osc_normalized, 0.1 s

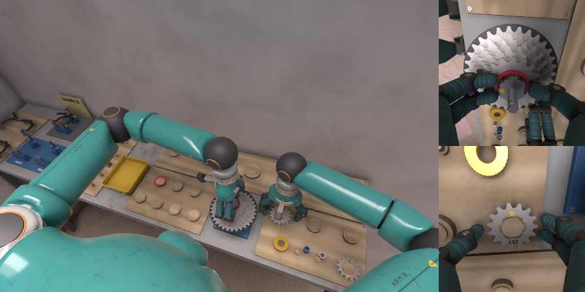R 395 -178 18, 0 3 -100, 0 100 3, 74, tips 0 -46 145, 12 45 147, -12 45 147. L 338 -49 95, 4 -3 -100, 100 -1 4, 34, tips 0 27 130, 12 -24 130, -12 -24 131. Base. Camera 13 -206 749, 59 31 -74, 36 -93 -10

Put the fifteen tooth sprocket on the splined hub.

[0.000, 0.000, 0.000, 0.000, 0.000, 0.000, -0.10, 0.000, 0.026, 0.000, 0.000, -0.024, 0.000, 0.000, -0.025, 0.000, 0.000, 0.000, 0.000, 0.000, 0.000, 0.000, 0.69, 0.000, 0.000, 0.000, 0.000, -0.009, 0.003, 0.000, -0.007, 0.002, 0.000, 0.000, 0.000]
